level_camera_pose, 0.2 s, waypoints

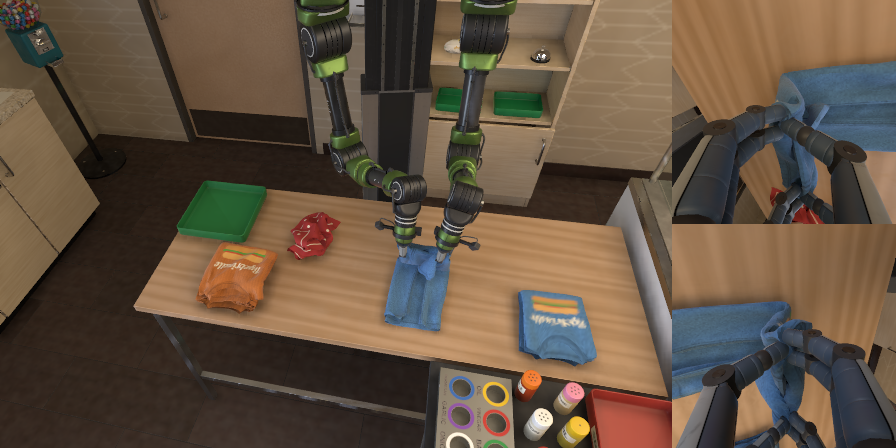R 145 1051 882, 6 95 30, 19 -31 93, 0, tips 0 -4 140, 12 7 144, -12 8 144. L 263 1050 851, 7 95 30, -53 29 -80, 0, tips 0 5 141, 12 -7 144, -12 -7 144. Base. Camera 1190, -4 73 68, 100 6 0
R536763470506595530519469593000t500500500i500500500m500500500 L566763463507595530447529420000t500500500i500500500m500500500 B500500500

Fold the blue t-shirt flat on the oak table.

R535766465508593536518463591000t500519489i500483492m500483491 L564766457508593536448535422000t500480489i500518491m500517491
